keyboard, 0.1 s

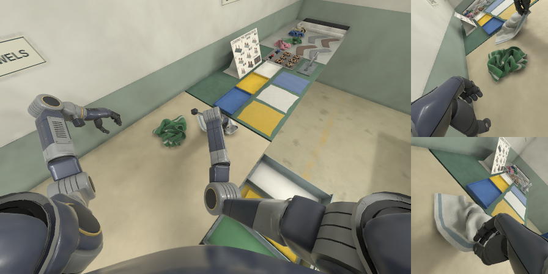R 64 610 497, 0 100 0, 42 0 91, 2, tips 15 40 123, 21 57 125, 4 56 125, -13 52 122, -28 54 109. L -457 525 432, 0 100 0, -57 0 -82, 47, tips 15 -16 124, 21 -78 126, 4 -78 125, -12 -78 121, -28 -80 109. Base. Head 0 54. Camera 1513, 0 81 58, 100 0 0

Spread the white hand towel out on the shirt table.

R> a10 s1 q1 x2 B 2 -1 -0.8
